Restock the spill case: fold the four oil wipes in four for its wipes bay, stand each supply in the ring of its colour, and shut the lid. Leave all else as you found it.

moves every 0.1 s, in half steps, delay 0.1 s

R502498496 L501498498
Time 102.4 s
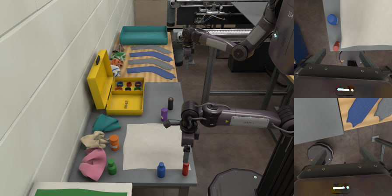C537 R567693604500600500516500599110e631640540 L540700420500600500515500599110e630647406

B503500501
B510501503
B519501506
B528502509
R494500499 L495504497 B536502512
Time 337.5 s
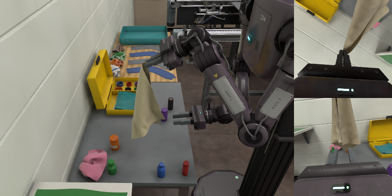C537 R527674443401514504504500600032e619647507 L499608447418553522506545411002e588642391

hold
hold
hold
hold
hold
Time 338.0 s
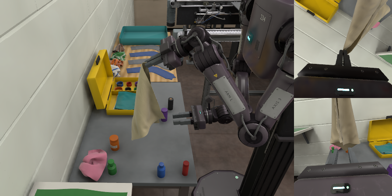C537 R527674443401514504504500600032e619647507 L499608447418553522506545411002e588642391

hold
hold
hold
hold
hold
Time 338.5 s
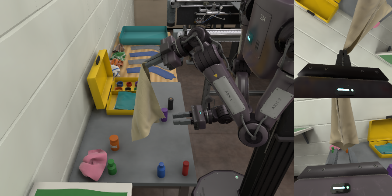C537 R527674443401514504504500600032e619647507 L499608447418553522506545411002e588642391

hold
hold
hold
hold
hold
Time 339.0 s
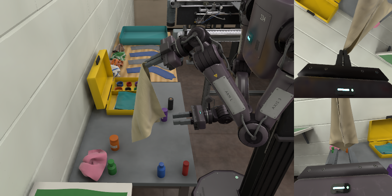C537 R527674443401514504504500600032e619647507 L499608447418553522506545411002e588642391

hold
hold
hold
hold
hold
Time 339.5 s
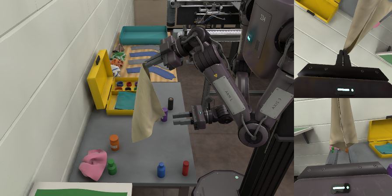C537 R527674443401514504504500600032e619647507 L499608447418553522506545411002e588642391

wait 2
R495502504
R487506507499500502497e504500497
R481508511e510500494
R478510511e508500493
R475510510501500503500e497500492
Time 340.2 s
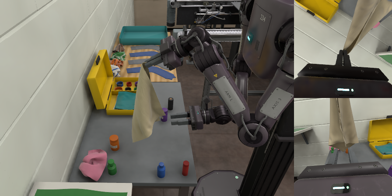C537 R524675444401513504504500600030e620647506 L499608447418553522506545411002e588642391

R472508506
R471504503
R472502502
R471502503
R471502503
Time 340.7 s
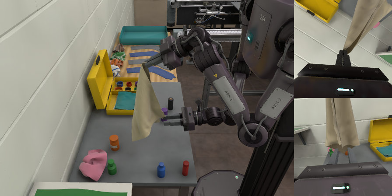C537 R516678445401512504504500600029e618647504 L499608447418553522506545411002e588642391

R474502502
R479500502
R484500501
R490500502
R495498502
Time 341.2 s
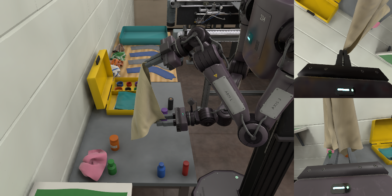C537 R509678446401512504504500600029e614647503 L499608447418553522506545411002e588642391

hold
hold
hold
R500498500500500500494
R499498497500500500485
R497498496
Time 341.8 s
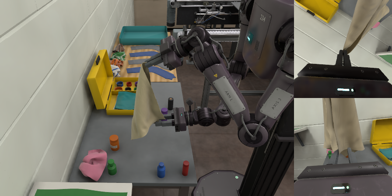C537 R508678445401512504504500600029e613647503 L499608447418553522506545411002e588642391

R497500496
hold
hold
R504498502500500500493
R502498501
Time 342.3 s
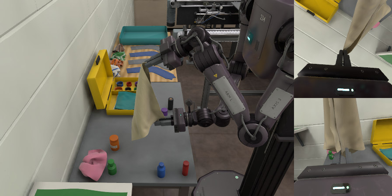C537 R507678444401512504504500600007e612646501 L499608447418553522506545411002e588642391

hold
hold
R502498501500500500495
hold
hold
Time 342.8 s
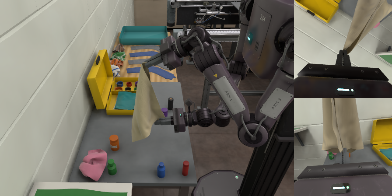C537 R507678444401512504504500600002e612646501 L499608447418553522506545411002e588642391

hold
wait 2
R506498510504498497500 L506500496503498499500
R510498521509494496500 L510500489505494498500
R514496530514490494500 L514502487506490496500
R515494537518488491500 L515504483508488493500
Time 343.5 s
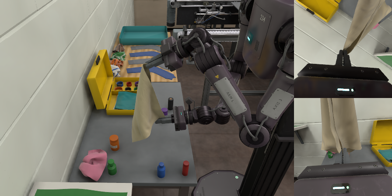C537 R508678447401515502501495600002e613647505 L500609445418554521509548413002e590643391

R515494537521488490500e499500567 L516506481510488494500
R515494537521488490500e497498563 L516506481510486494500
R514492534519488489500e500494561 L514506480508486493500
R515492532519488489500e502492557 L514510480508486493500
R517492533521488490500e501490555 L516510481510486494500
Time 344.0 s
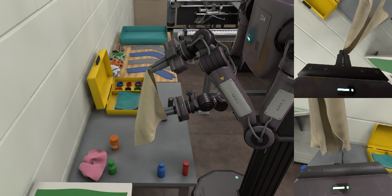C537 R512676457403525494488477597002e614647523 L504611439420557515523554419002e593644390

R517490533521488490500 L515508483510486494500
R515488532520488492500 L517510484511486492500
R513488531520488492500 L517512484511488492500
R513488531519488489500 L515512483510488494500
R513486531519488489500 L515514483510486494500
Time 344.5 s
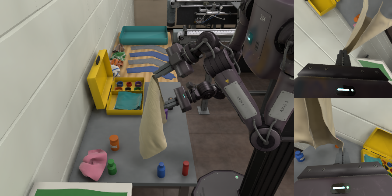C537 R516674466407535489474461588002e615643538 L508614435422561512537560429002e598645389

R513484531521490490500 L517516484510486494500
R514482530521490490500 L517518484510486494500e521502495
R515482528521488490500 L517518484510486494500e520502497
R515482528521488490500 L518518487511488492500e517502493
R513482527519488489500 L518518487509488491500e516502490
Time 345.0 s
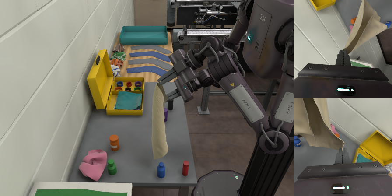C537 R519670474413547487461448576002e615637550 L512619430425565508549564441002e603645386

R514482525519488489500 L517518489508486493500e516502490
R514482525521488490500 L517520489510486494500e518498487
R512480524521488490500 L518522487510486494500e521500486
R513478522519488489500 L518522487510486494500e522500489
R513478522519488489500 L517522489510488494500e519500489
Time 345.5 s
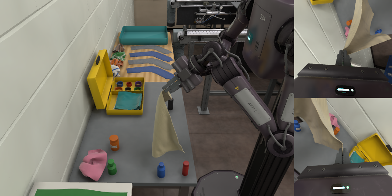C537 R523665481419558487447440560002e614630560 L516625427428569505560565454002e608645382

R513476522521488490500 L518522491510488494500
R514478521519488489500 L517524493510486494500
R513476518519488489500 L517524493511486492500
R514476516521488490500 L518524496511488492500
R515476514521488490500 L519524498510488494500
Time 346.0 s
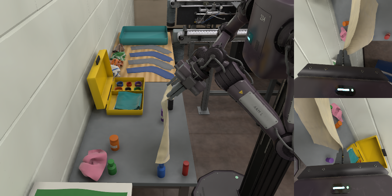C537 R526658487427568490435436541002e614624567 L520632425433574503570565468002e614644378

R513476514519488489500 L520524497510486494500
R513476514519488489500 L520526497510486494500
R515476514521488490500 L519526498510488494500
R512472515521488490500 L519528498511488492500
R511474514521490490500 L518528500511488492500
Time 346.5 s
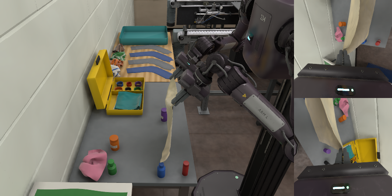C537 R529652491435576496425437520002e626633557 L525639424437578502576562483002e618643373

R512476513518490491500 L516524499510488494500
R508478511517490493500 L514522498507490495500
R508484506512494495500 L513518500505492496500
R505486503508496497500 L511510501504494497500
R504492502504498497500 L504504500
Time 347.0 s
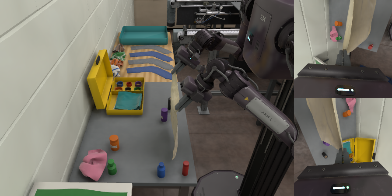C537 R531646494441580502420441505002e629640543 L528645424441581502581559496002e622641371

hold
hold
hold
hold
R503500499
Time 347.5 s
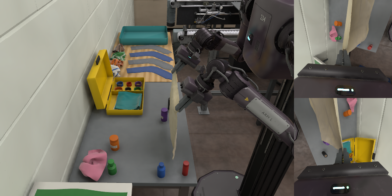C537 R531646494441581502419441504002e628641542 L528646424441581502581559496002e622641370

L504498502
hold
hold
R503498499
hold
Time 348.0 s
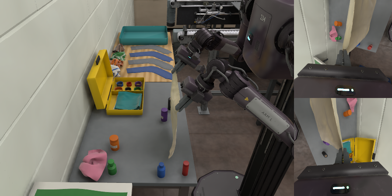C537 R531646494441581502419441504002e628641542 L528646425441581502581559496002e622641370

hold
hold
hold
hold
hold
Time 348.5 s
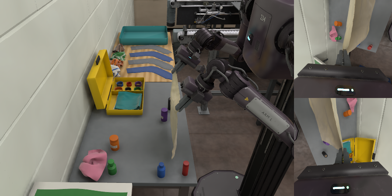C537 R531646494441581502419441504002e628641542 L528646425441581502581559496002e622641370

hold
hold
hold
hold
hold
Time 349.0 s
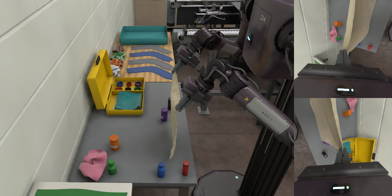C537 R531646494441581502419441504002e628641542 L528646425441581502581559496002e622641370

hold
hold
hold
hold
hold
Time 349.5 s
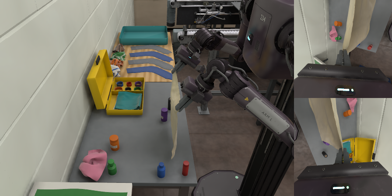C537 R531646494441581502419441504002e628641542 L528646425441581502581559496002e622641370

hold
hold
R510504498501500498500 L508504497501500498500
R518512496501500494500 L516508495501500494500
R525518495501498489500 L526512493499500488500
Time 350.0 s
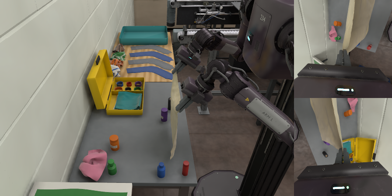C537 R532647494442582503418442504002e628641542 L529647424442582503582558496002e623641370

R530522495500498487500 L530516493499498488500
R531526496499500488500 L530520495499498488500
R529528497499500488500 L527524496499500488500
R525532499501500489500 L526530498499500488500
R525532499500500491500 L525532499500500491500
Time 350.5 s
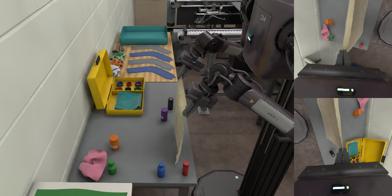C537 R539654493452588502412452503002e634641539 L536652423452588502588548497002e630642375

R516526499499500493500 L517528502499500493500
R507520499499500493500 L506522501498500495500
R491514500 L489516499500500496500
R475510501501500498500 L475510501502500496500
R463508501499500497500 L465508502
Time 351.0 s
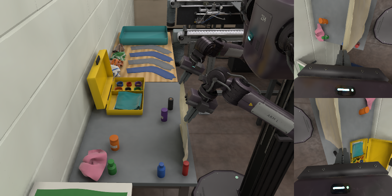C537 R540660493457590502410457504002e636642537 L537659423457590502590543496002e632642376

R461508502499500497500 L461508502499500497500
R464508500501500498500 L464508500499500497500
R469510500502500496500 L470510501499500497500
R475516501500500496500 L475514501500500496500
R479520502498500495500 L477518502500500496500
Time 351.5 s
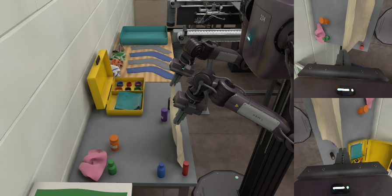C537 R530663493460592502408460503002e629645528 L528662423460592502591540496002e625646386

R479522502498500495500 L479522502500500496500
R479524501501500494500 L478524500498500495500
R479524501501500494500 L478526500499500493500
R477524502500500496500 L479526501501500494500
R479524501500500496500 L479524501501500494500
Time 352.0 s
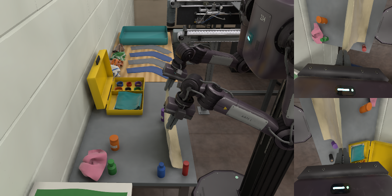C537 R524669494465594502406465504002e623647522 L521668423465594501594535496002e619647392

R479522501499500493500 L479522501498500495500
R479524501499500493500 L479522502498500495500
R478522500501500494500 L479522501501500494500
R477522502501500494500 L478522500501500494500
R479522502499500493500 L479522502499500493500
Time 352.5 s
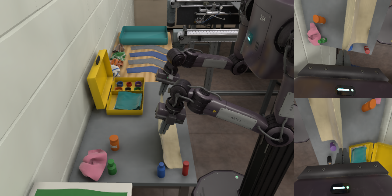C537 R516677494472596502404472503002e617647518 L513676424472596501596528496002e613648396

R479522501498500495500 L479522501499498493500
R479522501498500495500 L478522500501498494500
R479522502501500494500 L478522500500500496500
R479522501501500494500 L479522501498502495500
R480522499499500493500 L479522501499500493500
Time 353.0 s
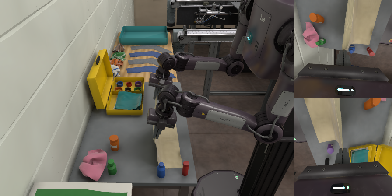C537 R510684494478598501402478504002e609647514 L507683424478597501597522496002e605647400

R479522501499500493500 L479522501501500494500
R479522501500500496500 L479522501501500494500
R479522501500500496500 L479522501500500496500
R479522501501500494500 L481522502498500495500
R479522501499500493500 L481522502499500493500
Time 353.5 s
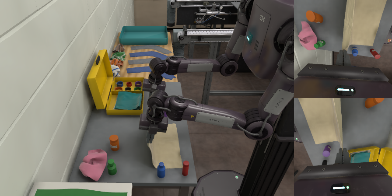C537 R503691494484599501401484504002e601645512 L500689424484599501599516496002e597646402

R481522502498500495500 L481520502501500494500
R486518502500500496500 L485518499500500496500
R491512500 L491512500499500497500
R496508500501500498500 L496506500
L500504500
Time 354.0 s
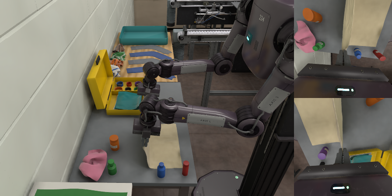C537 R498696495489599501401489504002e594643511 L495695425489599500599511496002e590644403

hold
hold
hold
hold
hold
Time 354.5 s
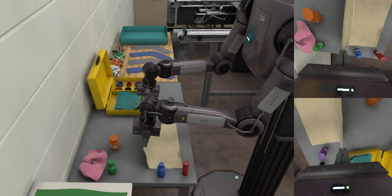C537 R498696495489599501401489504002e594643511 L495695425489599500599511496002e590643403

R506502501499500502500 L507502499
R513504502499500506500 L515506501500500504500
R521506504500500509500 L521512502500500509500
R525508504499500511500 L527514500502500510500
R528512503499502511500 L530514499502500510500
